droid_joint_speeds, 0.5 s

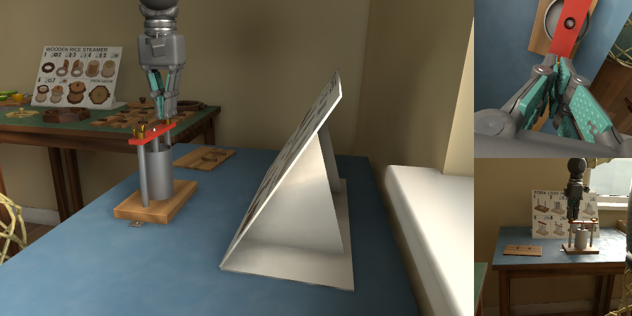R joints 104 19 68 118 -86 -69 14, 555 86 186, 0 0 -100, -99 15 0, 3. Torso joints 696. Base. Camera 739 -646 329, -5 95 -32, 100 5 0

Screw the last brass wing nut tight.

[0.01, 0.00, -0.01, 0.00, 0.01, 0.01, 0.17, 1.00, 0.000, 0.000, 0.000, 0.000]
